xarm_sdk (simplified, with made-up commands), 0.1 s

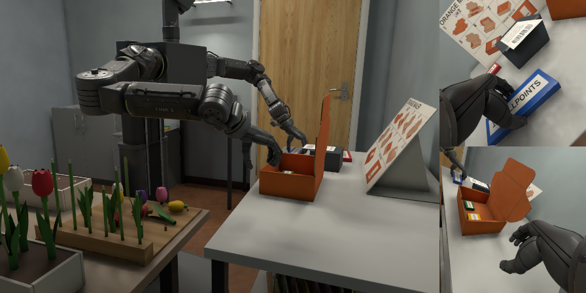R 539 -301 193, 0 25 -97, 70 70 17, 40, tips 13 13 105, 18 66 105, 3 66 105, -11 66 102, -23 68 91. L 459 337 69, 0 0 -100, -100 0 0, 43, tips 13 -9 105, 18 -65 105, 3 -65 105, -11 -64 102, -23 -62 92. Base. Camera 819 -1019 413, -47 85 -23, 88 48 0
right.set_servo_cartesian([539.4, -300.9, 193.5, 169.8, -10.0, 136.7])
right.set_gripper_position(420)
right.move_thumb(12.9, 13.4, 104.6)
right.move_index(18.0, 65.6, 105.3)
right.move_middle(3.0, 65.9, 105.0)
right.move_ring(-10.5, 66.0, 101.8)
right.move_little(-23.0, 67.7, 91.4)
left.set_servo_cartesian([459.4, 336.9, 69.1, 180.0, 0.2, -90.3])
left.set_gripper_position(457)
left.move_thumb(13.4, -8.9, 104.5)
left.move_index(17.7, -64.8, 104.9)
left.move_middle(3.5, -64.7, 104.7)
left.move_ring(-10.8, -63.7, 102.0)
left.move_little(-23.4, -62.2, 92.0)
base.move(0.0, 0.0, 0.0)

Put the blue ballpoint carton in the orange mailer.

right.set_servo_cartesian([539.1, -300.8, 193.6, 169.8, -10.0, 136.7])
right.set_gripper_position(417)
right.move_thumb(12.1, 13.6, 104.6)
right.move_middle(3.0, 66.0, 105.0)
right.move_little(-23.6, 67.3, 91.7)
left.set_servo_cartesian([459.7, 336.2, 92.5, 180.1, 0.2, -90.4])
left.set_gripper_position(303)
left.move_thumb(13.5, -24.2, 102.6)
left.move_index(17.8, -55.5, 103.2)
left.move_middle(3.5, -60.5, 103.8)
left.move_ring(-10.6, -60.6, 101.5)
left.move_little(-23.4, -61.5, 91.8)
base.move(0.0, 0.1, 0.0)
